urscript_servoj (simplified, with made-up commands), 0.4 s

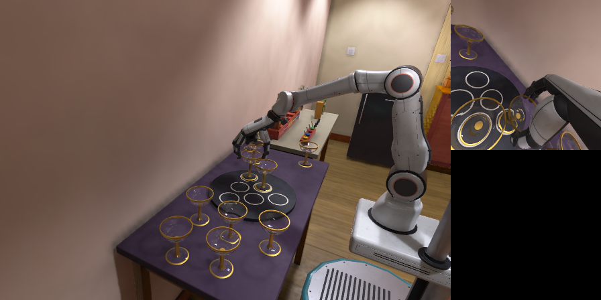R joints 7 11 105 19 41 -58, 665 11 133, -1 0 -100, 93 36 -1, 95, tips 22 9 177, 34 125 178, 9 125 178, -15 61 80, -31 59 72. Torso joints 346. Base. Camera 245 1079 674, 42 -81 -42, -87 -48 5
servoj([0.1166, 0.1902, 1.8242, 0.3275, 0.7089, -1.0126])
rq_move(78)
set_thumb([0.022, 0.009, 0.177])
set_index([0.034, 0.125, 0.178])
set_middle([0.009, 0.125, 0.178])
set_ring([-0.015, 0.061, 0.080])
set_little([-0.031, 0.059, 0.072])
set_torso([0.346])
set_base([0.000, 0.000, 0.0000])

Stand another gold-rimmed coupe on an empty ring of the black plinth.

servoj([0.1449, 0.1798, 1.7668, 0.2552, 0.7725, -0.9551])
rq_move(24)
set_thumb([0.021, -0.006, 0.177])
set_index([0.034, 0.138, 0.178])
set_middle([0.009, 0.140, 0.178])
set_ring([-0.014, 0.056, 0.088])
set_little([-0.031, 0.057, 0.078])
